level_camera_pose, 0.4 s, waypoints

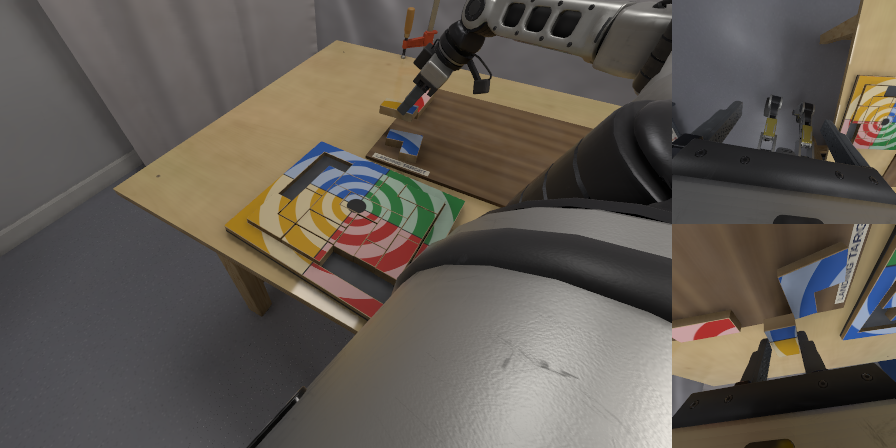R 159 341 612, -41 88 24, -48 1 -88, 38. L -327 122 87, 0 100 0, 70 0 72, 110. Base. Head -46 52. Camera 1190, 0 78 62, 100 0 0
R540585403459588524452501412038 L418531272500600500570500572110 B500500500 E500500

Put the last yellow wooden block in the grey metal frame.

R516586384453588494512500401028 E501500
